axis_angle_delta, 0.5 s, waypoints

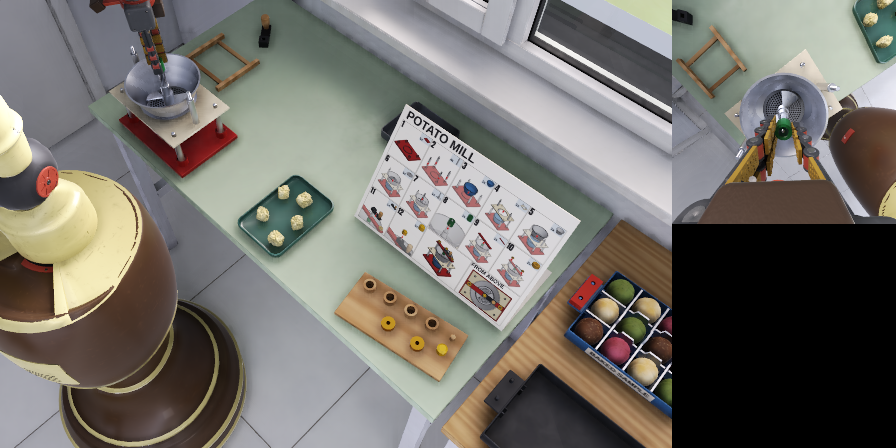R 474 6 241, -1 0 -100, -86 -52 0, 23. Base. Camera -400 -725 1254, 50 17 -85, 33 -94 0

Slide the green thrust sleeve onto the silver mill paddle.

position: 0.0 -0.1 -1.1; rotation: 0.19 -0.96 0.19 0.1; gripper: 1.6
base: 0.0 0.0 0.0
